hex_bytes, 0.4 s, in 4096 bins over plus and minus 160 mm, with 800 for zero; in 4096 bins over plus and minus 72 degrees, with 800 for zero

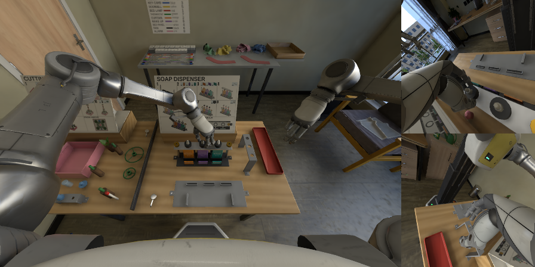R 369 413 332, 0 100 -1, -77 -1 -64, 51, tips 13 17 134, 26 84 135, 7 84 136, -11 43 71. L 11 538 389, 1 100 1, -80 0 60, 30, tips 15 -27 135, 26 -73 136, 6 -72 136, -11 -43 71. Base. Head 0 50. Camera 686, 0 77 64, 100 0 0

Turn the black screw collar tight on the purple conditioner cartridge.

8007FB8038008008008138008008008008008008008008008008008008077F7805804809C1EE3181F7007937EA8937CF7FB8817C78008007CB800800800800800
